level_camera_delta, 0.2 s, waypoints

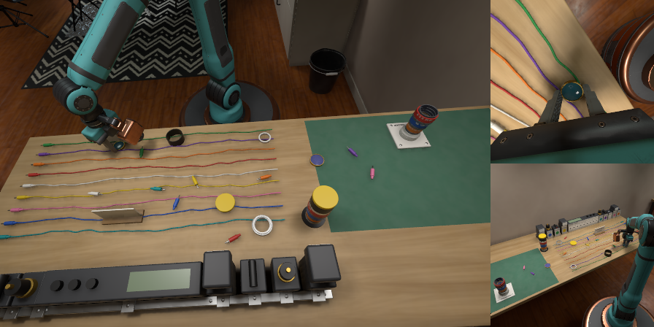R -491 656 497, 1 100 0, 39 0 92, 40. Base. Camera 1432, -4 85 52, 100 5 0

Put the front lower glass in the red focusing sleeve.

R502490500500500500496 B500500500
